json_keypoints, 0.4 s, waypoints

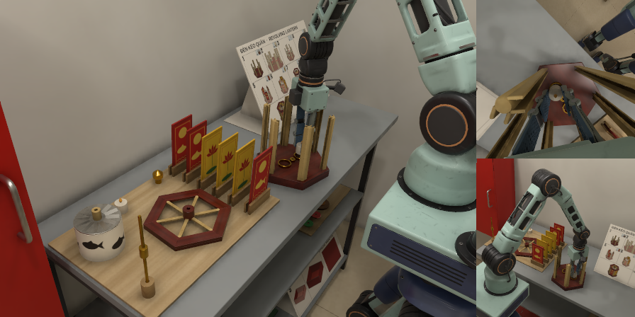R 416 -182 893, 0 0 -100, -86 51 0, 28. Base. Camera -48 745 1501, 50 -67 -55, -79 -61 4
{"arm": {"points": [416.5, -181.8, 1013.1, 436.9, -194.0, 893.0, 395.4, -169.1, 893.2]}, "base": [0.0, 0.0, 0.000]}

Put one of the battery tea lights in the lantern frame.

{"arm": {"points": [415.1, -181.3, 1010.6, 433.1, -191.2, 890.6, 397.3, -170.2, 890.6]}, "base": [-0.7, -0.6, 0.000]}
